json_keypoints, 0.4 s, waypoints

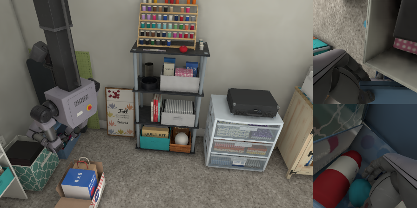R 468 -103 90, 5 2 -100, 88 48 5, 65, tips 15 7 124, 24 87 125, 5 87 125, -14 86 122, -36 86 110. L 422 -2 320, 56 -56 -61, 81 23 53, 16, tips 15 -28 124, 21 -57 126, 5 -61 125, -11 -53 120, -29 -54 110. Base. Camera -1168 846 1679, 42 -72 -55, -86 -51 1
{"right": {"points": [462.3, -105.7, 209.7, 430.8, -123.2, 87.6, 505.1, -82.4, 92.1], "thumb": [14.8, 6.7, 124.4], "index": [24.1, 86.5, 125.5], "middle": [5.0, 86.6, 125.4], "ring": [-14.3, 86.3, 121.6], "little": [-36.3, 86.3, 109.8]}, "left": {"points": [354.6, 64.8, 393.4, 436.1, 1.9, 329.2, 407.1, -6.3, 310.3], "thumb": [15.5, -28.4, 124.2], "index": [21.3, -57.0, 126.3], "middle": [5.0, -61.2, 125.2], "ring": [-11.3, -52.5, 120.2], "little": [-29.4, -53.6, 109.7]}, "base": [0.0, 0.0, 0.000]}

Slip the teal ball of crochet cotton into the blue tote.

{"right": {"points": [464.1, -106.9, 225.7, 433.0, -124.3, 103.6, 506.7, -83.8, 108.1], "thumb": [14.8, 7.7, 124.5], "index": [24.3, 86.6, 125.5], "middle": [5.0, 86.2, 125.4], "ring": [-14.6, 86.5, 121.6], "little": [-36.3, 85.7, 109.9]}, "left": {"points": [355.4, 63.1, 393.4, 431.1, -1.4, 325.4, 413.9, -6.3, 314.2], "thumb": [17.7, -62.4, 110.2], "index": [19.3, -35.9, 117.2], "middle": [5.0, -50.3, 120.4], "ring": [-11.3, -49.0, 118.7], "little": [-29.6, -53.5, 109.8]}, "base": [0.0, 0.0, 0.001]}
